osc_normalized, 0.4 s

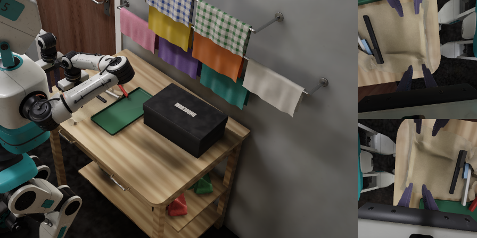R 309 -45 52, 0 0 -100, 100 -1 0, 32. L 311 126 52, -1 0 -100, -100 1 1, 32. Base. Camera -542 -1353 1480, 55 46 -70, 69 -72 7

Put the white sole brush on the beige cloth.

[0.397, 0.029, 0.045, -0.011, 0.004, 0.000, 0.44, 0.402, -0.029, 0.041, 0.005, 0.000, 0.001, 0.44, 0.000, 0.000, 0.000]
